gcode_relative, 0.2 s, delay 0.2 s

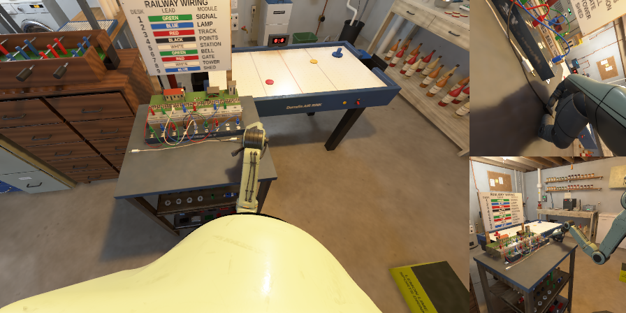R 670 15 2, 24 -34 -91, 92 38 10, 9, tips 22 36 128, 24 76 130, 8 53 90, -14 48 80. Base. Camera 101 15 668, 57 12 -81, 20 -98 0

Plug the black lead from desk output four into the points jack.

G91 G1 X0.3 Y0.0 Z0.0 A-6.3 B-0.9 C-0.9 S9.1
